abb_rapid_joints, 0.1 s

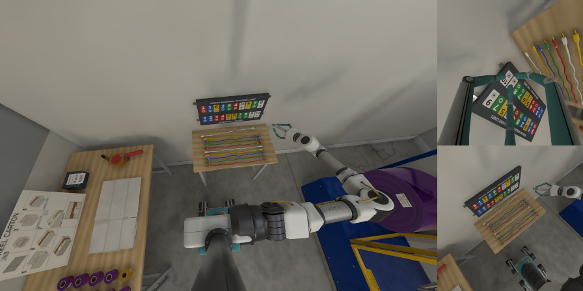R joints 25 93 -50 98 -49 13 29, 605 -467 239, 78 24 -57, -42 89 -19, 27, tips 0 -19 200, 18 10 200, -17 10 200. Torso joints 432. Base. Camera 43 -18 1137, 45 -3 -89, -9 -100 -1
MoveAbsJ [24.7,93.2,-50.2,98.5,-48.9,12.6,28.5], vmax, fine, tool0;
g_MoveTo 26.6;
Set_thumb [0.0,-18.5,199.9];
Set_index [17.7,10.4,199.9];
Set_middle [-17.3,10.2,199.9];
Set_torso [432.4];
Set_base [0.0,0.0,0.0];

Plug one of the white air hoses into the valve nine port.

MoveAbsJ [23.1,90.8,-52.3,99.5,-49.9,3.2,27.2], vmax, fine, tool0;
g_MoveTo 17.6;
Set_thumb [0.0,-13.5,197.9];
Set_index [12.7,7.4,197.9];
Set_middle [-12.3,7.2,197.9];
Set_base [-0.1,0.2,0.0];
